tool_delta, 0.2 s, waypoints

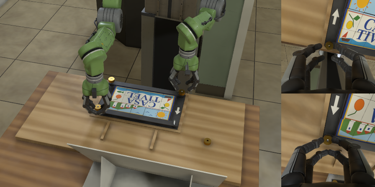R -155 950 979, 0 100 0, 100 0 0, 18, tips 18 -17 146, 18 16 146, -18 5 141, -18 -5 141. L 175 928 1097, 0 100 0, -100 0 6, 33, tips 19 25 146, 18 -24 147, -18 -17 145, -18 17 145. Base. Camera 1004, 0 66 75, 100 -1 0

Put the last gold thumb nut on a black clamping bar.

R501496500500500523485t500525487i500466481m500479488r500520489 L534489496500500463501t500500500i500500500m500493502r500506502 B500500500
